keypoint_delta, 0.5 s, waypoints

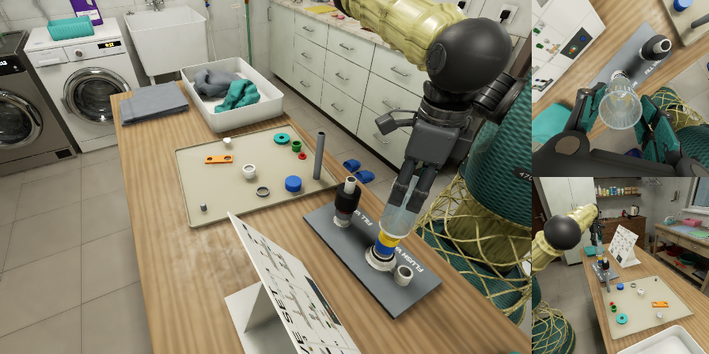R 247 369 366, 1 100 0, 54 0 84, 56. Camera 612, -2 67 74, 100 3 0

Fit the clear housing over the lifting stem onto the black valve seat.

R499570500506499508496500492
